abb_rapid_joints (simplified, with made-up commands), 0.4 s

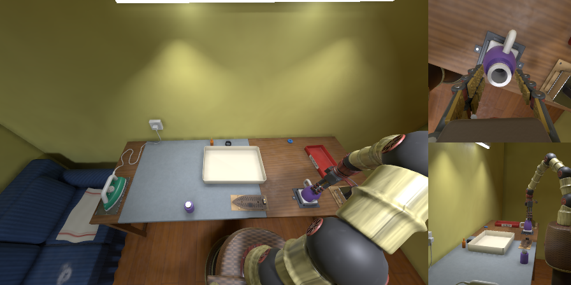R joints 46 18 28 96 0 38 -75, 415 -397 171, 0 0 -100, 48 -88 0, 58. Torso joints 280. Base. Camera 53 190 968, 64 4 -77, 5 -100 0
MoveAbsJ [46.1,18.4,27.6,95.7,0.2,38.3,-75.1], v10, fine, tool0;
g_MoveTo 58.0;
Set_torso [279.8];
Set_base [0.0,0.0,0.0];

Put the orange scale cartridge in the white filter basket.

MoveAbsJ [40.6,14.3,26.2,97.6,0.1,41.8,-68.8], v200, fine, tool0;
g_MoveTo 33.0;
Set_base [0.1,0.0,0.0];
